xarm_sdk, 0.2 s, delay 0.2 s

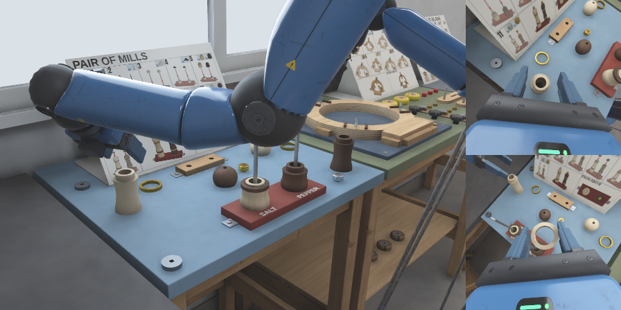R 438 -3 208, 51 50 -70, 71 -71 0, 55. L 578 315 111, 35 -61 -71, -87 -49 0, 60. Base. Camera -141 687 422, 68 -63 -38, -67 -74 0
right.set_servo_cartesian([438.3, -2.5, 207.6, 179.6, -45.3, 45.2])
right.set_gripper_position(495)
left.set_servo_cartesian([577.6, 314.9, 111.5, -179.6, -45.0, -60.8])
left.set_gripper_position(546)
base.move(0.0, 0.0, 0.0)

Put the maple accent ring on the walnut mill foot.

right.set_servo_cartesian([394.4, 20.2, 206.3, 180.2, -45.2, 49.3])
right.set_gripper_position(407)
left.set_servo_cartesian([577.7, 314.9, 111.5, -179.6, -45.0, -60.8])
base.move(-0.1, 0.0, 0.0)
